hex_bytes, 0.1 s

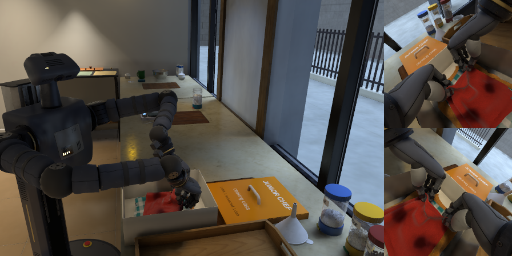R -25 623 904, -20 97 15, 80 7 60, 0, tips 16 36 125, 21 50 125, 4 48 126, -13 48 122, -28 51 110. L -50 624 982, -13 95 -27, -98 -8 20, 0, tips 16 -39 125, 21 -53 126, 4 -50 125, -13 -48 122, -28 -51 110. Base. Camera 707, 1 35 94, 100 -1 0

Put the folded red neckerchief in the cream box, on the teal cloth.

800800800800800800E527FC7DD80D8048208027FE81A7FE8008008007FF81E7FB800800800800800800E3C7F682C80A7FB7D18028047E78028007BC81480180C7FF800800800
